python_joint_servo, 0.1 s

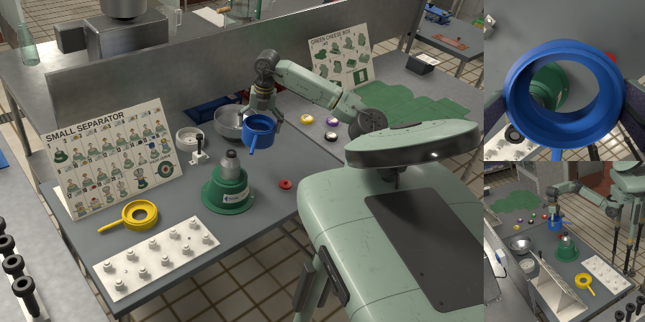R joints 38 116 -76 85 -65 105 74, 731 84 251, 0 0 -100, -36 -93 0, 115. Torso joints 606. Base. Camera -403 522 1130, 72 -25 -65, -26 -96 8
arm.servo_j([0.668, 2.022, -1.323, 1.482, -1.132, 1.834, 1.294])
arm.gripper.move(0.115)
torso.move(0.606)
base.move(0.000, 0.000, 0.000)

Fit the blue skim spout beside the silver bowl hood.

arm.servo_j([0.597, 2.078, -1.328, 1.502, -1.069, 1.819, 1.701])
arm.gripper.move(0.107)
torso.move(0.607)
